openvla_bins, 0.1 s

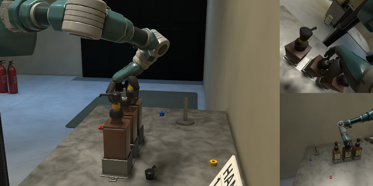R -53 29 1067, 0 96 27, -100 0 2, 49, tips 15 15 124, 24 78 125, 6 79 125, -10 40 66, -22 39 58. Base. Camera 506, 0 -96 -27

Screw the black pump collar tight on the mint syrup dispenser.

128 128 128 128 85 117 129 128 128 128 128 128 128 128 128 128 128 128 128 128 128 128 128 128 128
